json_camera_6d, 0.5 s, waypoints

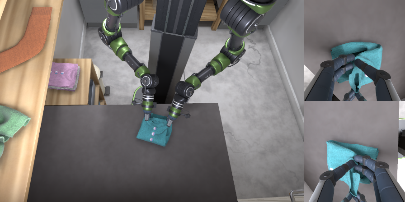R -26 93 1175, -4 63 77, 9 -77 64, 0, tips 0 -7 144, 12 8 145, -12 7 146. L 98 124 1170, -20 60 78, -32 71 -63, 0, tips 0 9 144, 12 -7 145, -12 -9 146. Base. Camera 1186, 7 -42 -91
{"right": {"position": [-0.026, 0.093, 1.175], "rotation": [-0.995, -0.094, 0.028, 0.090, -0.767, 0.635], "gripper": 0.000, "thumb": [0.000, -0.007, 0.144], "index": [0.012, 0.008, 0.145], "middle": [-0.012, 0.007, 0.146]}, "left": {"position": [0.098, 0.124, 1.170], "rotation": [0.924, 0.380, -0.049, -0.324, 0.707, -0.628], "gripper": 0.000, "thumb": [0.000, 0.009, 0.144], "index": [0.012, -0.007, 0.145], "middle": [-0.012, -0.009, 0.146]}, "base": [0.000, 0.000, 0.000]}

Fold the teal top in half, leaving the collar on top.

{"right": {"position": [-0.022, 0.087, 1.199], "rotation": [-0.995, -0.094, 0.029, 0.090, -0.768, 0.634], "gripper": 0.000, "thumb": [0.000, -0.006, 0.144], "index": [0.012, 0.007, 0.145], "middle": [-0.012, 0.006, 0.145]}, "left": {"position": [0.101, 0.117, 1.194], "rotation": [0.921, 0.385, -0.052, -0.330, 0.705, -0.628], "gripper": 0.001, "thumb": [0.000, 0.008, 0.143], "index": [0.012, -0.007, 0.145], "middle": [-0.012, -0.008, 0.146]}, "base": [0.000, 0.000, 0.000]}
